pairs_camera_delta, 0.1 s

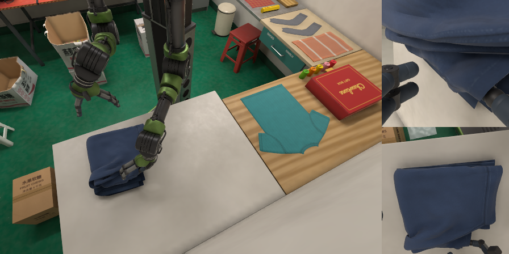R -378 -78 728, -5 49 87, 91 -34 24, 126, tips 0 -75 146, 12 74 147, -12 74 147. L -263 205 783, -67 64 37, 54 9 83, 54, tips 0 36 146, 12 -35 147, -12 -35 146. Base. Camera 865, 5 -50 -87

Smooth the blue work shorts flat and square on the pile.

R: position x=+0 y=+0 z=+0 thumb thumb_x=+0 thumb_y=+0 thumb_z=+0 index index_x=+0 index_y=+0 index_z=+0 middle middle_x=+0 middle_y=+0 middle_z=+0 | L: position x=+5 y=+8 z=-6 rotation rx=-0.1 ry=-0.1 rz=+0.0 grip=+3 thumb thumb_x=+0 thumb_y=+2 thumb_z=+0 index index_x=+0 index_y=+0 index_z=+0 middle middle_x=+0 middle_y=+0 middle_z=+0 | base forward=+0 left=+0 turn_left=+0.0
